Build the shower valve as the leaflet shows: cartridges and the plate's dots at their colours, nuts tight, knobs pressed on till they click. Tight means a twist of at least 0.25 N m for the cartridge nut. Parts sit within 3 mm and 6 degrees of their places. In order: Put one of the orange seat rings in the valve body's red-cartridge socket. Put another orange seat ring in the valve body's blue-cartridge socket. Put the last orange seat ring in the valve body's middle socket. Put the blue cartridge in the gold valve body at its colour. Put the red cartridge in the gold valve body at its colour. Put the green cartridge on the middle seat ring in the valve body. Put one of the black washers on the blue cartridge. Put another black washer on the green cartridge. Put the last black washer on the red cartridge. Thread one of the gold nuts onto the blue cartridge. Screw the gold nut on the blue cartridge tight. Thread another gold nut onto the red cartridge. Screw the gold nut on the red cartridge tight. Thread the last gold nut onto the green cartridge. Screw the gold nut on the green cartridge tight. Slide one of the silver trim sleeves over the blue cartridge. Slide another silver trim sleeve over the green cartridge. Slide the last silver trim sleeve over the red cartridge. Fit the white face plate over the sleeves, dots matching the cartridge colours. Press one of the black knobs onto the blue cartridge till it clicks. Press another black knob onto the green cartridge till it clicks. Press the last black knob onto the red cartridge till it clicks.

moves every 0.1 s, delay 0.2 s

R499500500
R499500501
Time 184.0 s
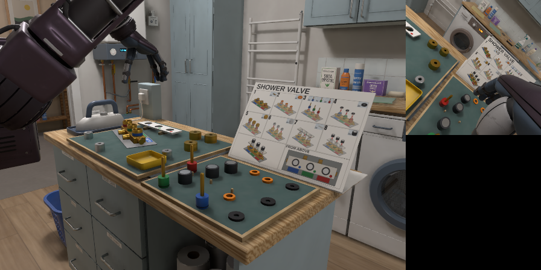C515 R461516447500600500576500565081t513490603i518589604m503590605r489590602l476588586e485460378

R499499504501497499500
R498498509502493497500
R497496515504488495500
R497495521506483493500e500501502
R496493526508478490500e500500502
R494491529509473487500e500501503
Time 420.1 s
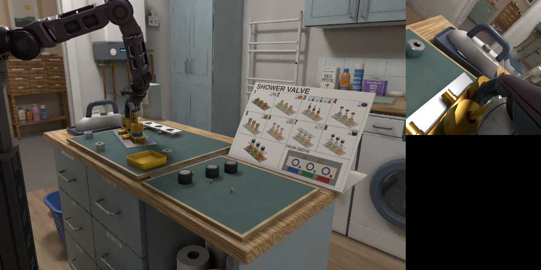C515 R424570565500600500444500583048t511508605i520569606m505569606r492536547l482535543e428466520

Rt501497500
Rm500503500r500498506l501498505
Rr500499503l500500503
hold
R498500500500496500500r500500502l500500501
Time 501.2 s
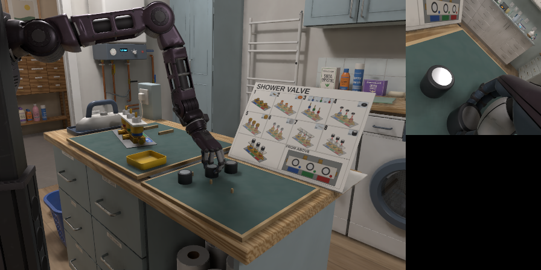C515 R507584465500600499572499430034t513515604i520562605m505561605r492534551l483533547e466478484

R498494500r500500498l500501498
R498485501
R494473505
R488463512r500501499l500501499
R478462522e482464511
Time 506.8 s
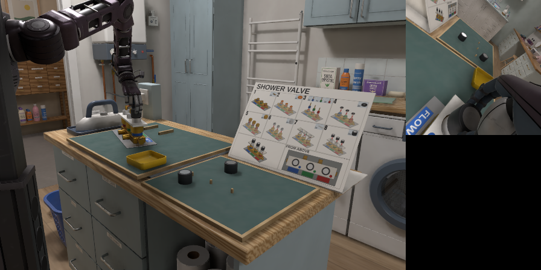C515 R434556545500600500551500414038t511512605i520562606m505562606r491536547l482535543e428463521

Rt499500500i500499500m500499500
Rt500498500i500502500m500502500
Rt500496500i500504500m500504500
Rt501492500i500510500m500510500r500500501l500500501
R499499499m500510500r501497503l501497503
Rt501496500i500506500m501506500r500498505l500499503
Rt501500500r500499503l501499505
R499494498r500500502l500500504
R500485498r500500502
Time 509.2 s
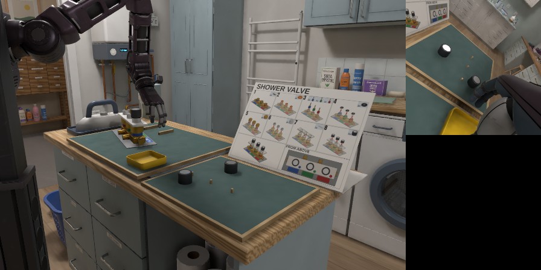C515 R464558494499600500559501419053t513506605i520572606m506572606r492533556l482533550e448451493

R526511453499498499500
R527511452499498499500
R527512453500498499500
R526513455500497499500
R524514457
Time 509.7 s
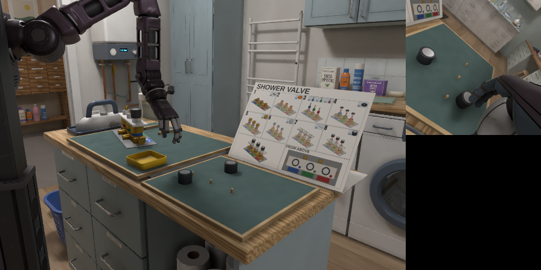C515 R479565468500600500563500422053t513506605i520572606m506572606r492533556l482533550e455455488

R518516467499498499500
R510518481
R504515494
R500507499
R499501501
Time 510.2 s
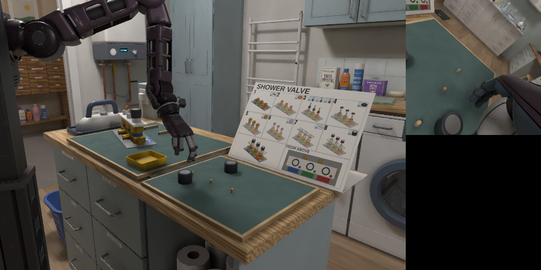C515 R487573454500600500565500424053t513506605i520572606m506572606r492533556l482533550e462465482

R498500500500500500500
R499500500
hold
R499500501
R499505501
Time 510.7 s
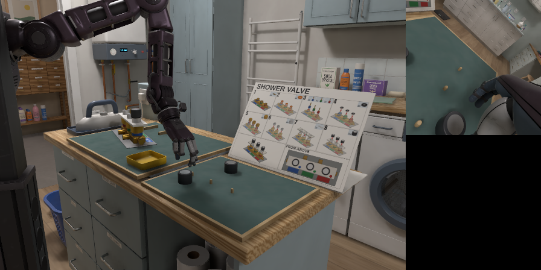C515 R487574454500600500565500424053t513506605i520572606m506572606r492533556l482533550e462465482

R498512500
R498519500
R499521500
R499519501
R499515500
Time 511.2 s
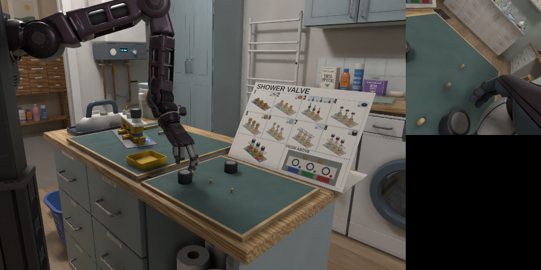C515 R487579454500600500565500424053t513506605i520572606m506572606r492533556l482533550e465471481

R499508500
hold
hold
Rt500505500i500495500m500494500
Rt500511500i500489500m500488500
Rt500511500i500489500m500488500
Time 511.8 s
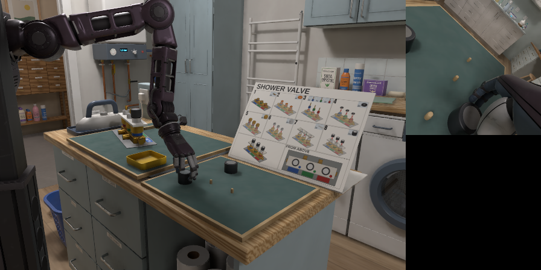C515 R487584454500600500565500424053t513506605i520572606m506572606r492533556l482533550e466475481

Rt500509500i500495500m500494500
Rt500503499i500498499m500497499
Rt501513497i500493498m499493497r500501498l500500499
Rt501522494i499488497m499489495r500500497l500500498
Rt502526493i499488497m499488495
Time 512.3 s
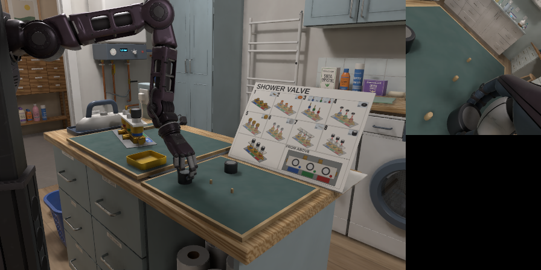C515 R487584454500600500565500424037t513513605i520563605m506563606r492533556l482533550e466475481

Rt502526493i499487497m500487496r500500498l501500498
Rr500500498l501500498
Rt501525493r500500498
Rr500500498l500500498
hold
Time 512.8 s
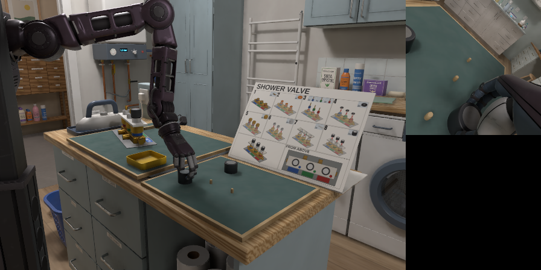C515 R487584454500600500565500424035t513515604i521562605m505562605r492534552l483533547e466475481

Rr500500498l500500498
hold
hold
R498500501t502525493i498487497r500501498l500501499
hold
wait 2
